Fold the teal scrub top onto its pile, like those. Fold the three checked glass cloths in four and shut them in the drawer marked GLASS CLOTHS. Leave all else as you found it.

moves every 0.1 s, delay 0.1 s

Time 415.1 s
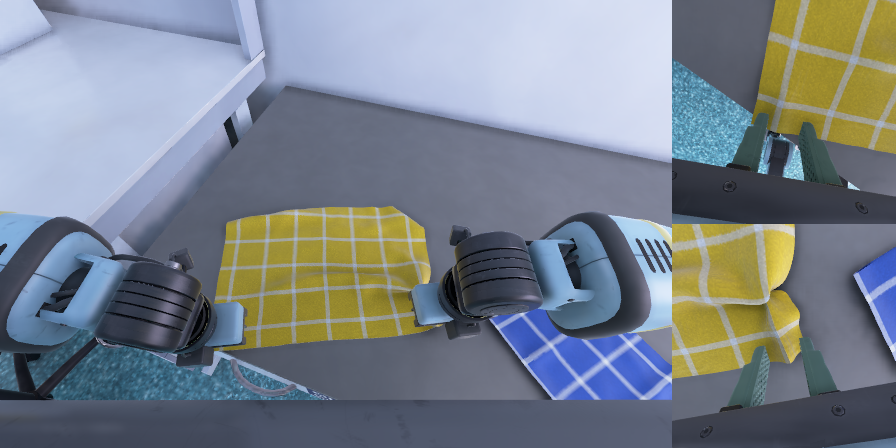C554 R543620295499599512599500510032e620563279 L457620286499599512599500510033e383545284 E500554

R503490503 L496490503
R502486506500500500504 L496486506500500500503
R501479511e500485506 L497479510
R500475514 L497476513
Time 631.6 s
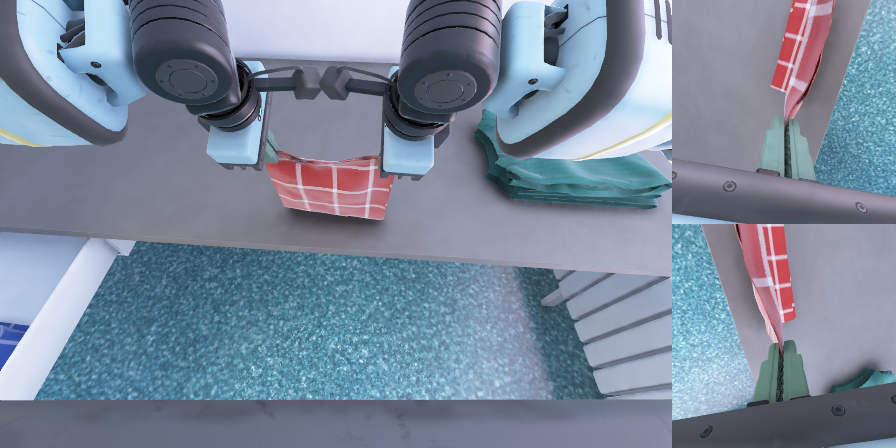C554 R521569337495592539507461592003e597535299 L478569341510592539492539408003e400526295 E500554

R501470503492501500500e497489501 L500469503492500501500e510482502
R500469503491500500500e491481502 L500469503491499501500
R500470502491500499500e489477502 L500471502491499502500
R500468502492500499500e491472500 L500468502492500501500
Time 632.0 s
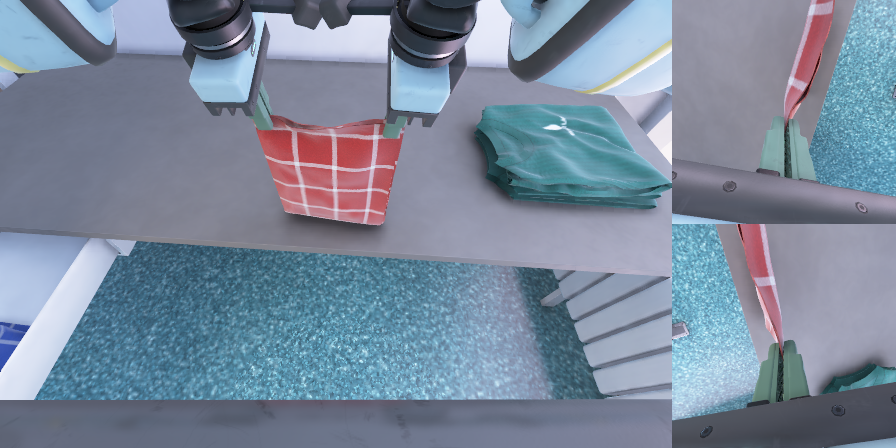C554 R521555338495596527508474596003e593526300 L478555342508596526491527404003e405518296 E500554

R501471501492501500500e492473498 L500470501492500501500e506489499
R500481501 L500481501e509490501
R500496500498500500500
hold
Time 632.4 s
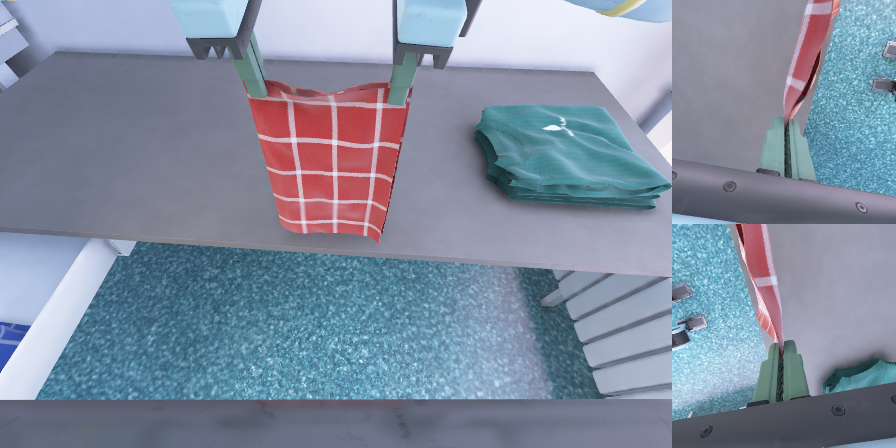C554 R521548338495598519508481598003e590520300 L478547342508598519491520402003e409514297 E500554

hold
hold
R500500500
hold
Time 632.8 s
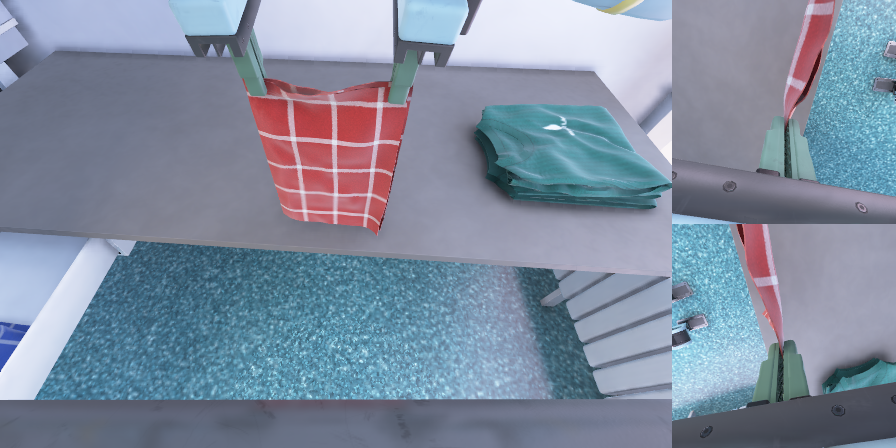C554 R521548338495598519508481598003e590520300 L478547342508598520491520402003e408514297 E500554

hold
hold
hold
hold
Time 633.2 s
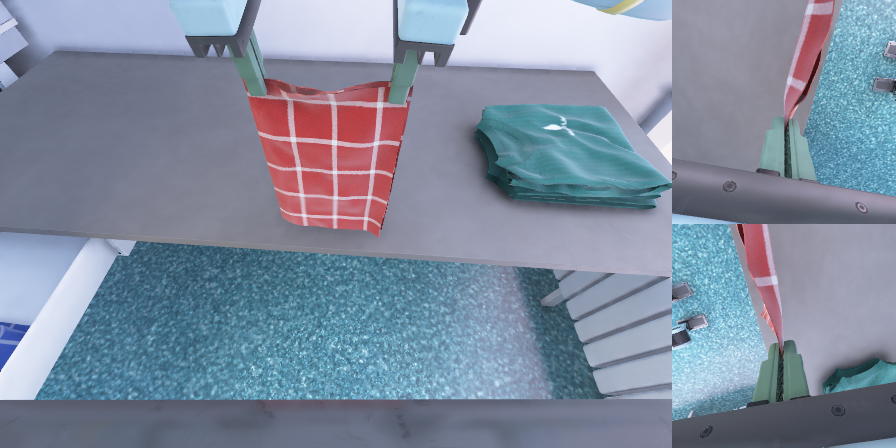C554 R521548338495598519508481598003e590520300 L478548342508598520491520402003e408514296 E500554

hold
hold
hold
hold
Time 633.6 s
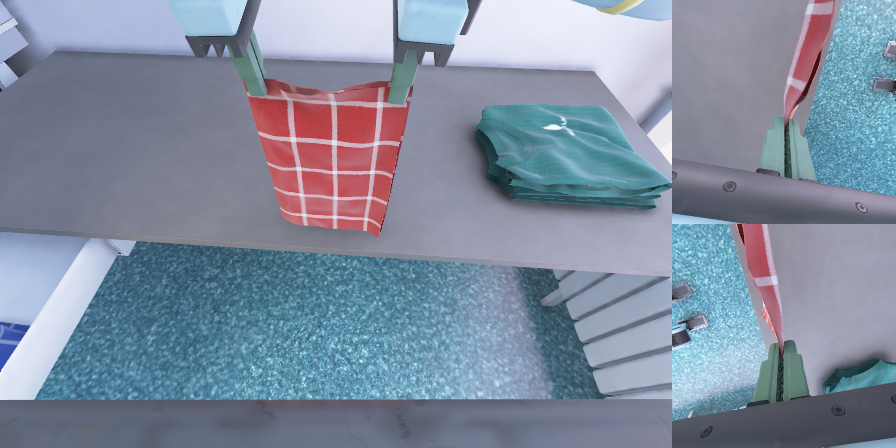C554 R521548338495598519508481598003e590520300 L478548342508598520491520402003e408514296 E500554

hold
hold
hold
hold
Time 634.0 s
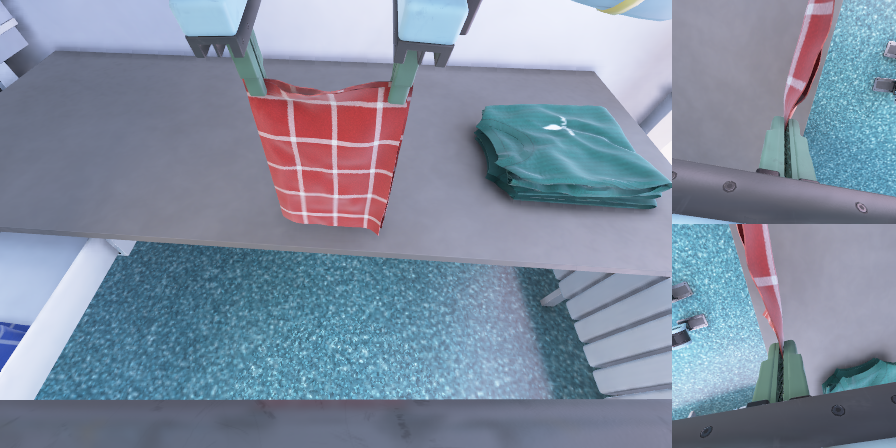C554 R521548338495598519508481598003e590520300 L478548342508598520491520402003e408514296 E500554

B500502501
B500505501
B500508501
B499510502
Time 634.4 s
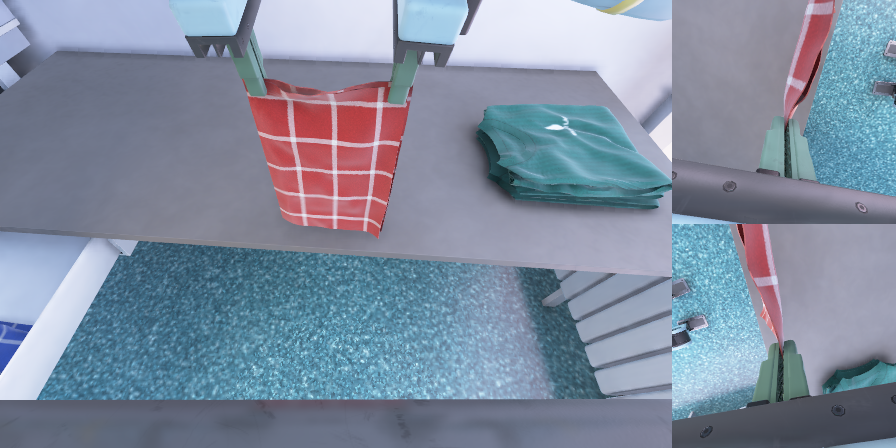C554 R521548338495598519508481598003e590520300 L478548342508598520491520402003e409514296 E500554

B499512503
B499514503
B500516504
B500518504
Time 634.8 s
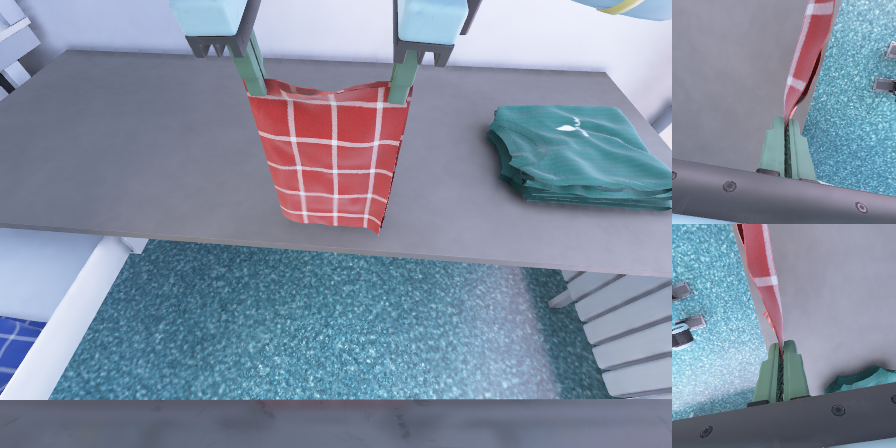C554 R521548338495598519508481598003e590520300 L478547342508598520491520402003e408514297 E500554

B499520504
B499522505
B499524506
B498526506
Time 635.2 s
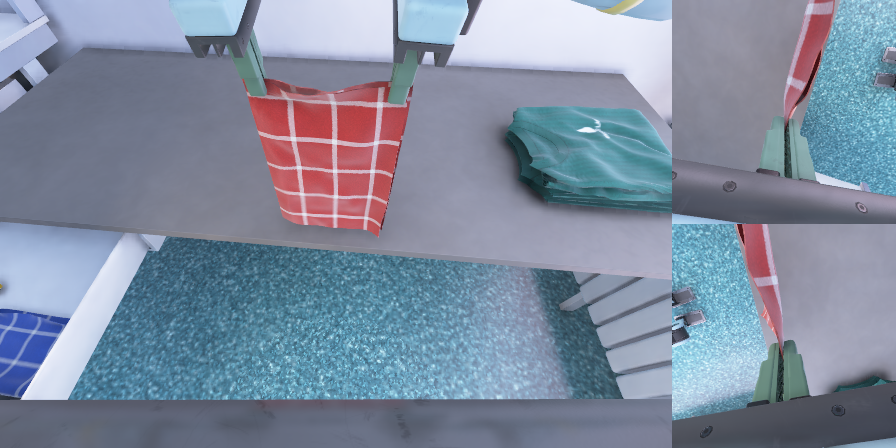C554 R521548338495598519508481598003e590520300 L478547342508598520491520402003e408514297 E500554

B498528506
B499529506
B499530506
R500500501 B498532507
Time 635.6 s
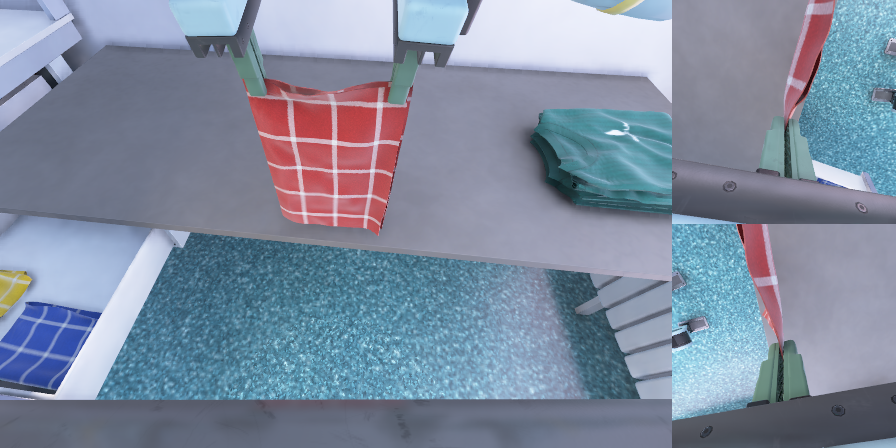C554 R521548338495598519508481598003e590520300 L478548342508598520491520402003e408514296 E500554

B498533508
B498534508
B499536508
B499537508
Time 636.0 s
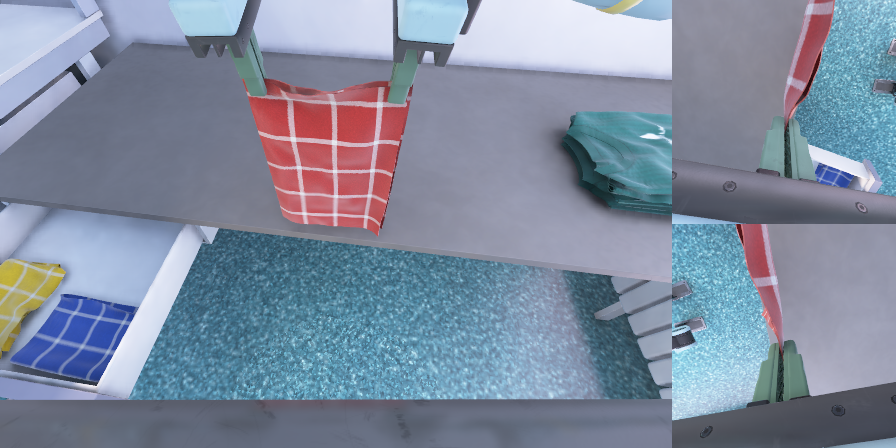C554 R521547338495598519508481598003e592520300 L478547342508598520491520402003e411514297 E500554

B498537508
B498538508
B498539509
B498539509
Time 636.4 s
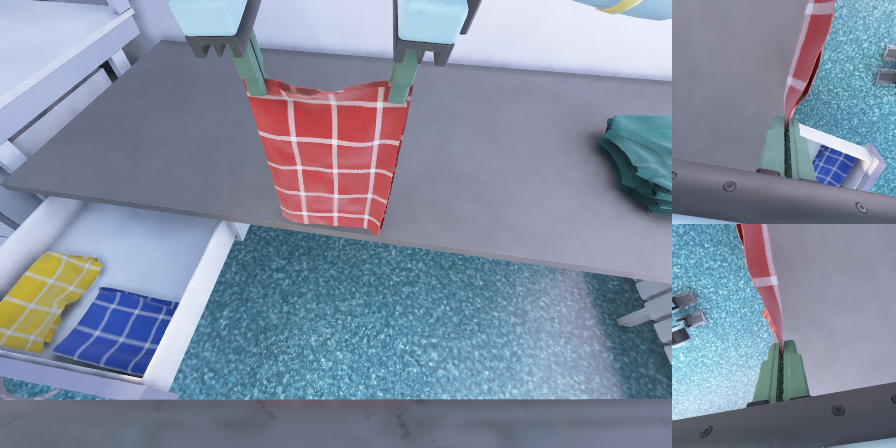C554 R521547338495598519508481598003e590520300 L478547342508598520491520402003e408514297 E500554

B498539509
B498540509
B498540509
B498539508
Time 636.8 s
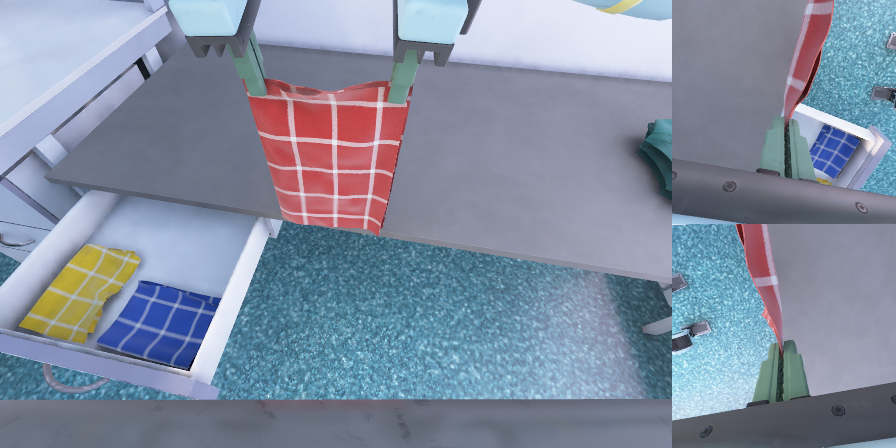C554 R521548338495598519508481598003e590520300 L478548342508598520491520402003e408514297 E500554

B498539508
B498539509
B498539509
B498538509
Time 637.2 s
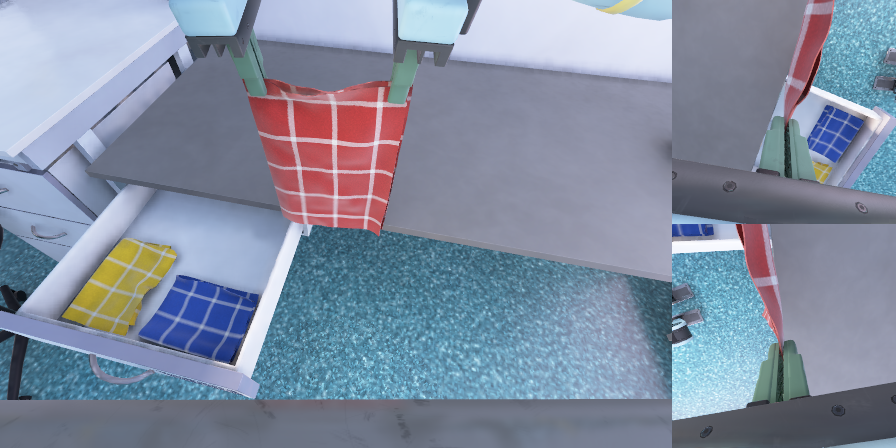C554 R521548338495598519508481598003e592520299 L478548342508598520491520402003e411514297 E500554

B498538508
B498537508
B498536508
B498534508
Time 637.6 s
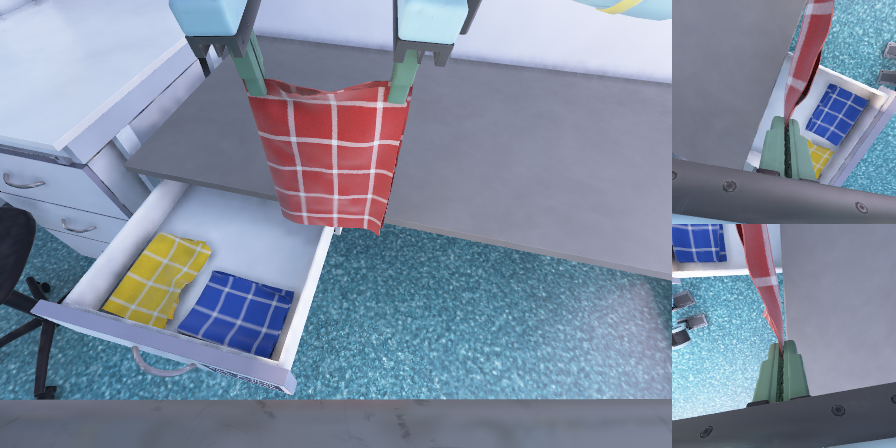C554 R521548338495598519508481598003e590520300 L478548342508598520491520402003e409514296 E500554

B499533507
B499532507
B499531507
B498529507
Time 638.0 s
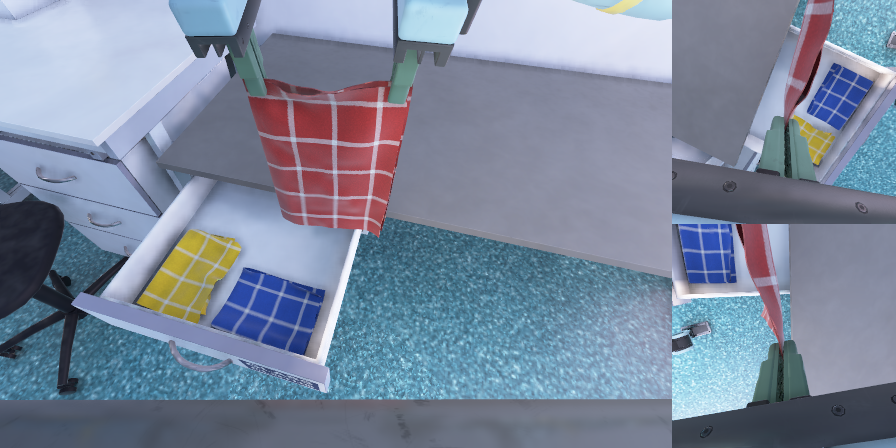C554 R521548338495598519508481598003e592520299 L478548342508598519491520402003e410514297 E500554

B498528506
B499526505
B499524505
B499522505
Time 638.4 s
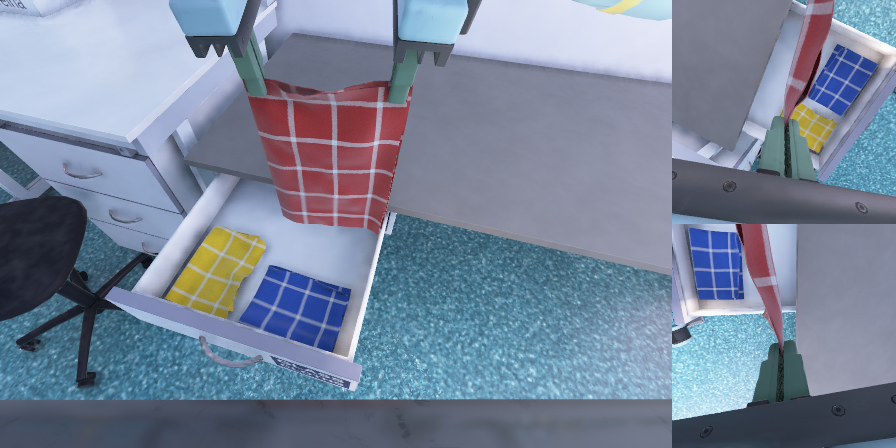C554 R521548338495598519508481598003e590520300 L478548342508598520491520402003e409514296 E500554

B499520505
B499518504
B499517504
B500515503
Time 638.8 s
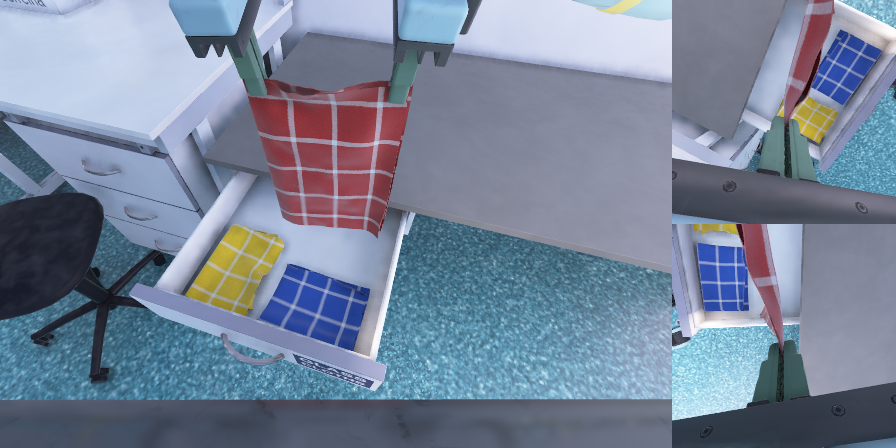C554 R521548338495598519508481598003e590520300 L478548342508598520491520402003e408514297 E500554

B500512503
B499509502
B499507502
B500506501
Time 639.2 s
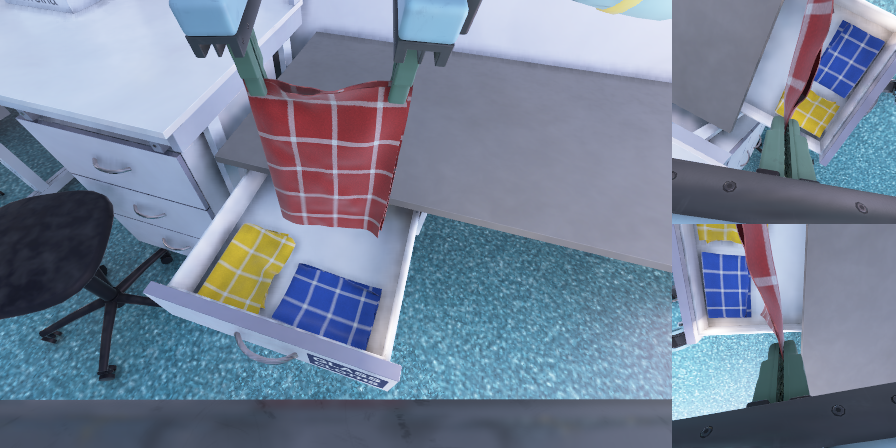C554 R521548338495598519508481598003e591520300 L478548342508598519491520402003e409514296 E500554

hold
hold
hold
hold
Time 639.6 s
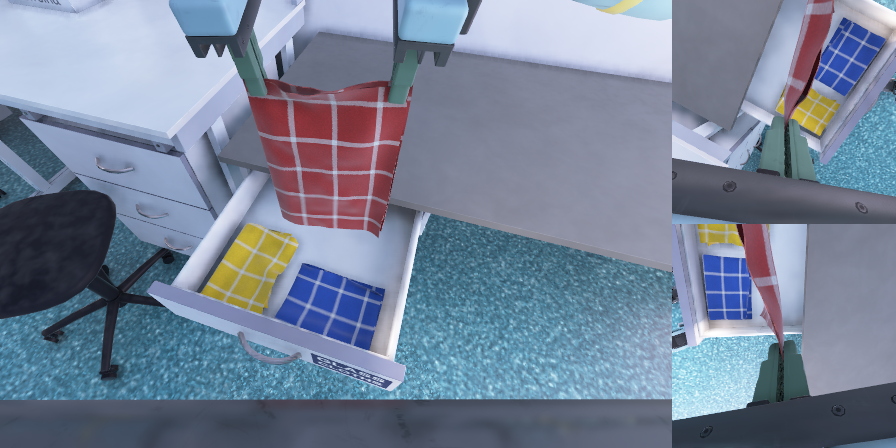C554 R521548338495598519508481598003e590520300 L478548342508598519491520402003e409514296 E500554

hold
hold
hold
hold
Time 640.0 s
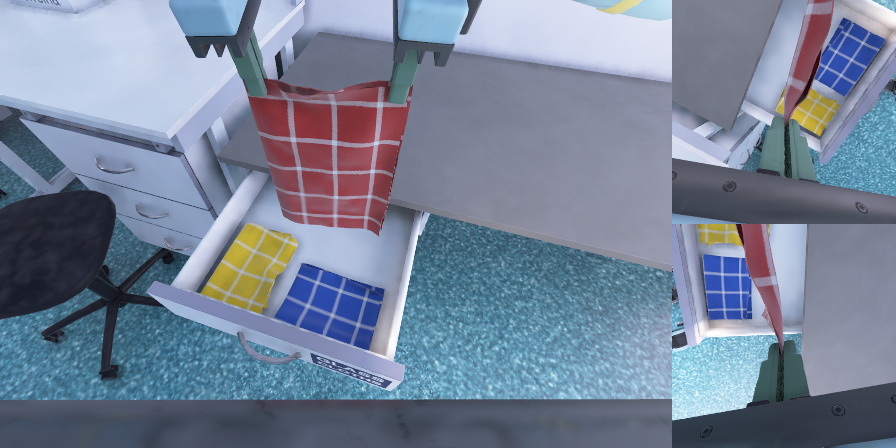C554 R521548338495598519508481598003e590520300 L478548342508598519491520402003e409514296 E500554

hold
hold
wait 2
R500501499 L501501500
R502505494499502500500e506496497 L503505498499502500500
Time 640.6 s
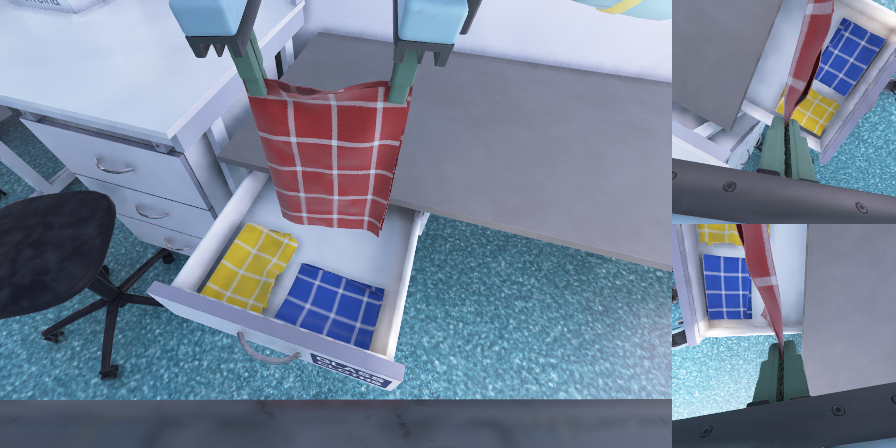C554 R521548338495598519508481598003e590520300 L478548342508598520491520402003e408514296 E500554

R505509489499504500500e510493495 L505509497498504501500
R506510488499505500500e510498496 L506511496498505501500
R505511488498505500500e508504498 L506511496498505500500
R504512488498505500500e507503498 L505511496498504500500
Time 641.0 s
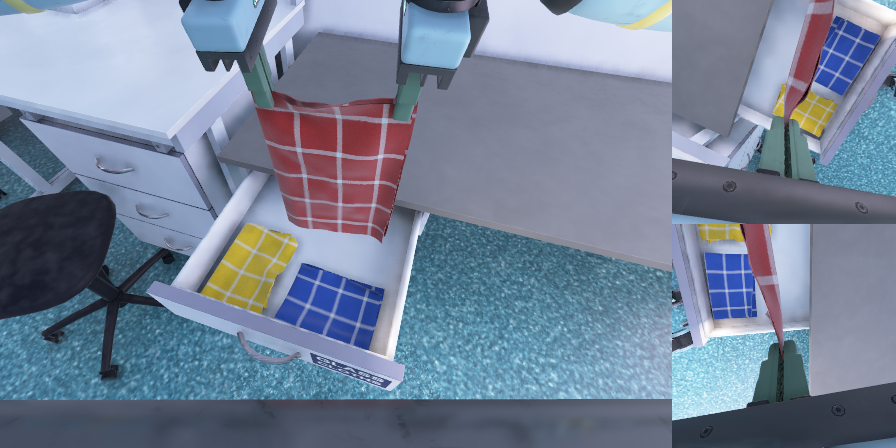C554 R523552333497598518515483597003e594519298 L480552341508598516484517403003e409517298 E500554

R504512489498505500500e507503498 L505512497498504501500
R504512490498505500500e505505499 L505513497498505501500
R503513491498504500500e503506500 L505512497498505500500
R502513492498504500500e503506500 L503513497498505500500
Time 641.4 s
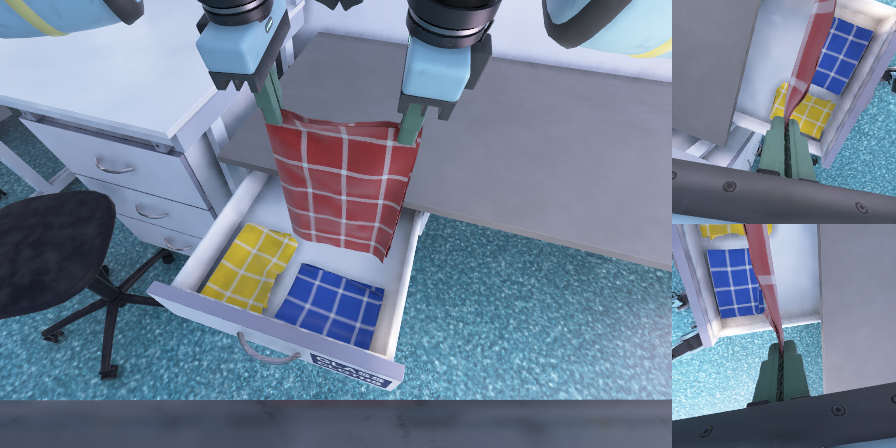C554 R525557329498599516522485596003e596520297 L482557339508599513478515404003e411518298 E500554

R502512494498505500500e504507500 L502513498499505501500
R502514495 L502514498499503501500
R501514496499502500500 L502513498499502501500
R500514496499502500500 L501514499
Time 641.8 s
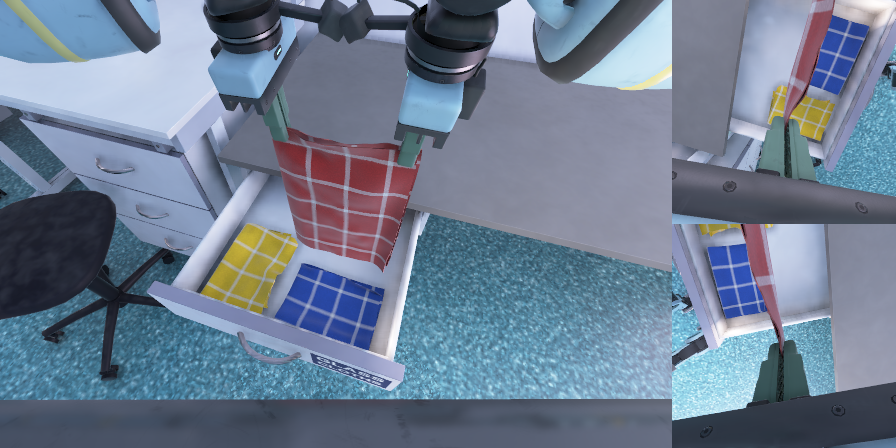C554 R525563326499599514527487596003e598524298 L484563338508599511473513405003e411522299 E500554

R500514496 L501514499
R500515496499501499500 L501515499499501500500
R500515496499502499500 L501515499499502501500
R500516497 L501516499
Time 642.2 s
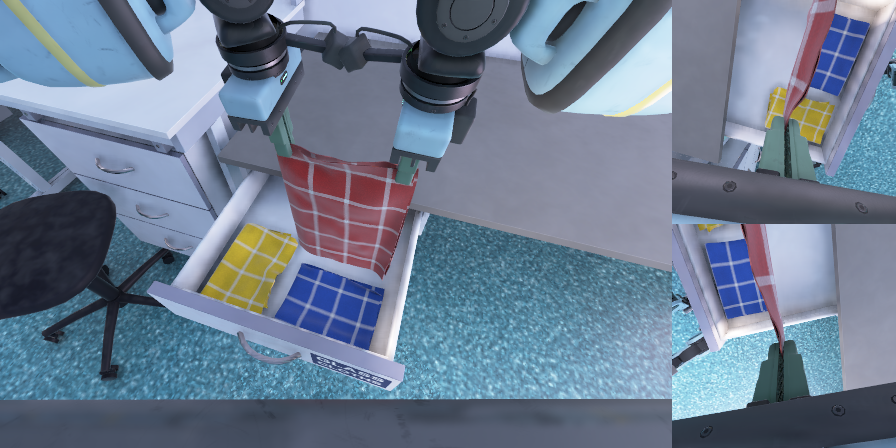C554 R525570325500599512529488595003e598528298 L484570338507599509470511405003e411526300 E500554

R501516497499501500500 L501516499500501501500
R501516498499502500500 L500516499
R500516498 L500516499499502500500
R500516498499501500500 L500517500
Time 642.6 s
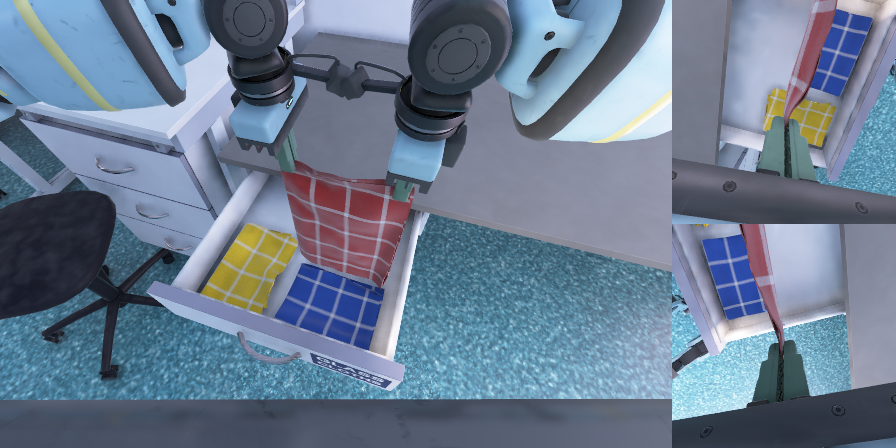C554 R526577324500599511531489594003e599532298 L484577338507599509468511406003e411530301 E500554

R500516499499501500500 L500516500500501501500
R500510500 L500509500500501501500e500500500
Re500498500 L500503499
hold
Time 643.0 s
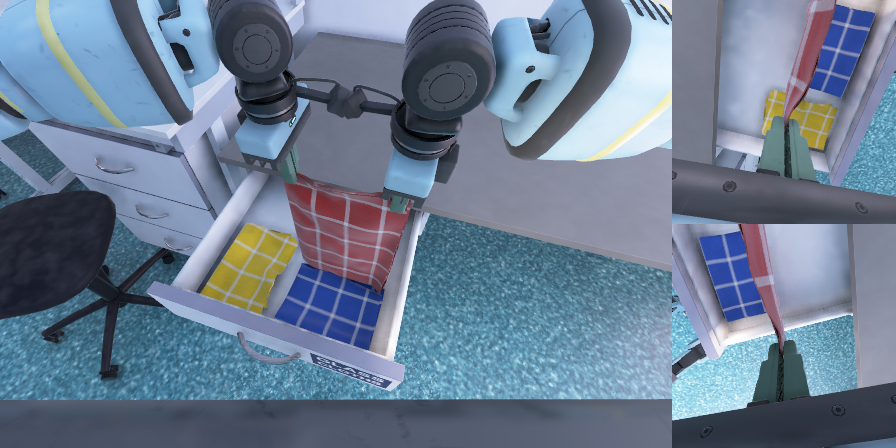C554 R525582323500599510532490594003e599534298 L484582337506599509467510406003e411531301 E500554

hold
hold
hold
hold
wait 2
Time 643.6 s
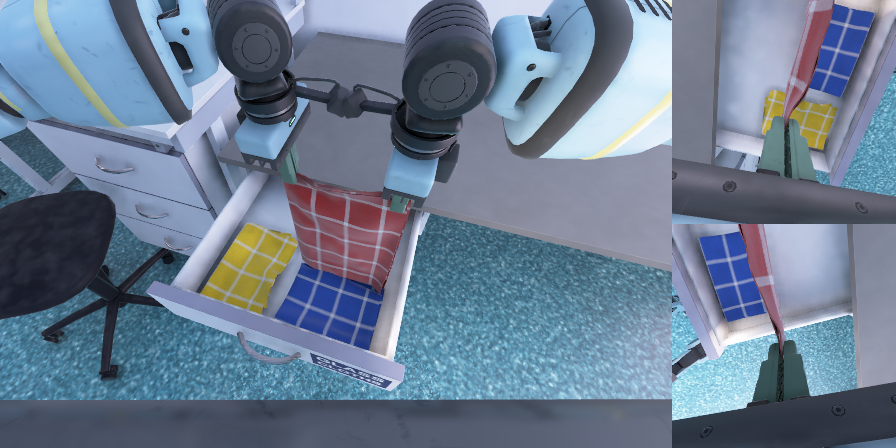C554 R525581323500599510532490594003e599533298 L484581337506599508467510406003e411531301 E500554

hold
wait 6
R501507501499501500500 L501506502499500500500
R501513502498501501500 L501513503498500501500
R501515504497500501500 L501515504497500501500
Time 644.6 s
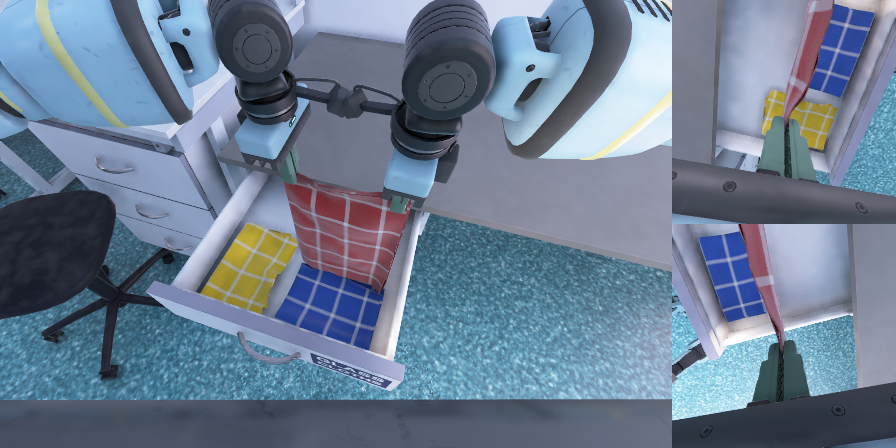C554 R526583323500600510532491594003e599534298 L485582338506599508467510406003e412531301 E500554

R502514505497500501500 L502514504497500501500
R502512506 L502512505
R502510506498500500500 L502510507499500501500
R503509508498500500500 L503509509498500501500
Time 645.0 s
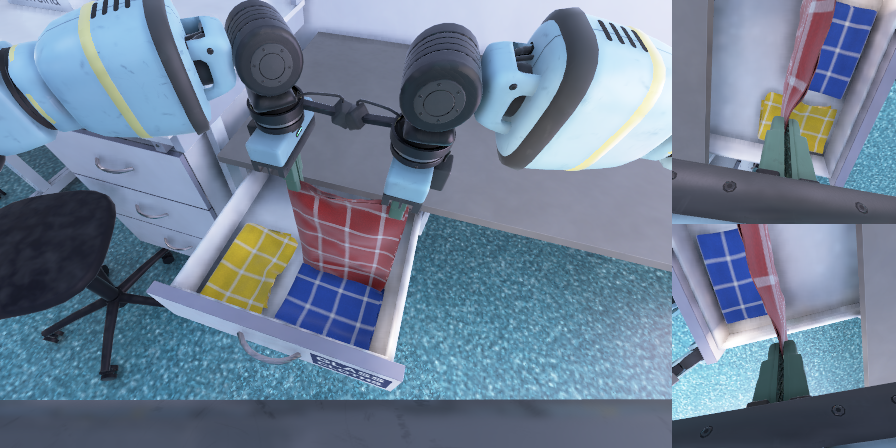C554 R526589326499600506533495594003e599538298 L485589340504600504467505406003e415535302 E500554

R504508510498500501500 L504508510
R504507512 L504507512498500500500
R504506513499500501500 L504507513
R504507513498500501500 L504507512499500501500
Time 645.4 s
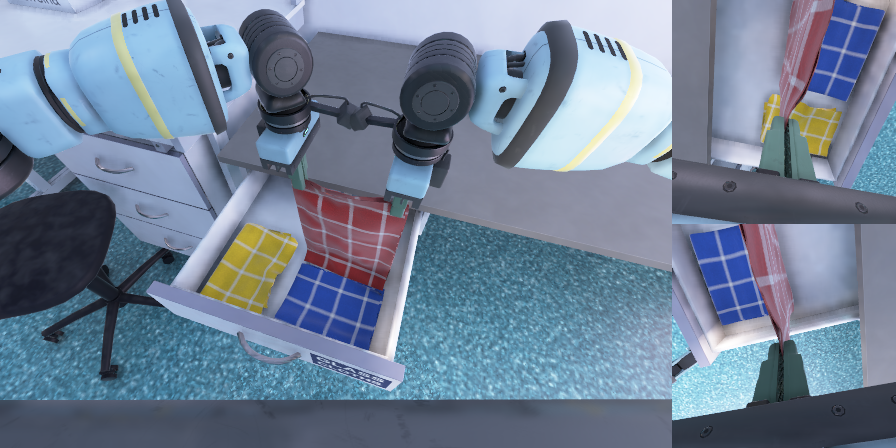C554 R528592330498600503533497594003e599540298 L487592344504600501467502405003e419537303 E500554

R504507512 L504507512499500501500
R504508511 L504508512
R504509511 L504508511
R503509511 L503508510500500500500
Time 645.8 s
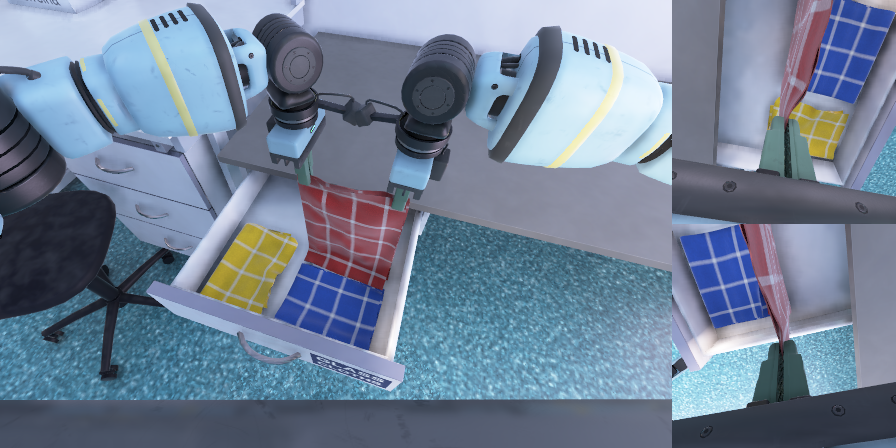C554 R530595335497600502533499594003e599542298 L489595349503600499467501405003e425539304 E500554

R503509510 L503509510
R503509510e497500501 L503510510
R503509510 L504510510
R504510510 L504510510
